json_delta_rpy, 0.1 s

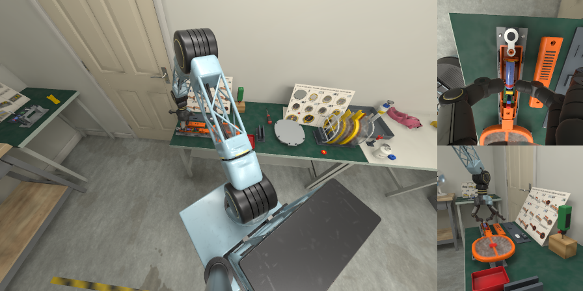R 768 -53 76, -1 2 -100, 77 -64 -2, 18, tips 0 -22 158, 30 120 161, 0 19 160, -30 124 158. Camera 0 163 912, 47 -32 -82, -55 -83 0

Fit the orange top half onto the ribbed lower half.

{"arm": {"index": {"index_x": 0.0, "index_y": 1.3, "index_z": -0.9}}}
